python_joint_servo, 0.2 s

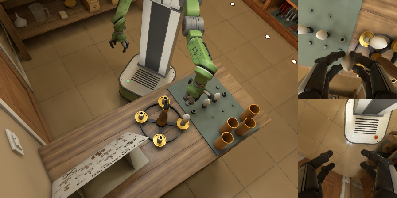R joints -9 -31 -9 105 159 76 73, 172 -184 702, 0 0 -100, -8 100 0, 70, tips 18 -43 147, 18 43 147, -18 43 147, -18 -43 147. L joints 30 3 60 44 128 137 -99, 493 441 1007, 0 0 -100, 96 -28 0, 9, tips 19 12 146, 18 -13 146, -18 -14 146, -18 14 146. Torso joints 828. Base. Camera 1132 437 2029, -45 -16 -88, -46 88 8
right.servo_j([-0.149, -0.539, -0.166, 1.827, 2.766, 1.320, 1.270])
right.gripper.move(0.070)
right.move_thumb(0.018, -0.043, 0.147)
right.move_index(0.018, 0.043, 0.147)
right.move_middle(-0.018, 0.043, 0.147)
right.move_ring(-0.018, -0.043, 0.147)
left.servo_j([0.531, 0.060, 1.043, 0.770, 2.235, 2.390, -1.721])
left.gripper.move(0.009)
left.move_thumb(0.019, 0.012, 0.146)
left.move_index(0.018, -0.013, 0.146)
left.move_middle(-0.018, -0.014, 0.146)
left.move_ring(-0.018, 0.014, 0.146)
torso.move(0.828)
base.move(0.000, 0.000, 0.000)

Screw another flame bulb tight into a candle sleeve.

left.servo_j([0.505, 0.057, 1.045, 0.797, 2.201, 2.440, -1.572])
left.gripper.move(0.000)
left.move_thumb(0.018, 0.006, 0.144)
left.move_index(0.018, -0.004, 0.143)
left.move_middle(-0.018, -0.004, 0.143)
left.move_ring(-0.018, 0.006, 0.143)
